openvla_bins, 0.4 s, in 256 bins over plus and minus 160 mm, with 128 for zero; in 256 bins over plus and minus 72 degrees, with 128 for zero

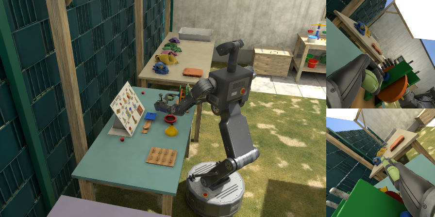R 163 -176 2521, -91 -23 35, 42 -46 78, 29, tips 56 104 74, 27 143 97, 4 153 102, -17 145 97, -40 123 85. L 122 -117 2456, 97 -14 21, 25 56 -79, 0, tips 21 -44 80, 18 -48 125, 6 -44 75, -10 -40 67, -22 -38 60. Base. Camera 1282, 2 -85 -52

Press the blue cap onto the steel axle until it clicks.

125 127 128 128 128 128 78 128 128 128 128 128 128 128 128 128 128 128 128 128 128 128 130 129 128 128 128 128 0 128 128 128 128 128 128 128 128 128 128 128 128 128 128 128 128 128 128
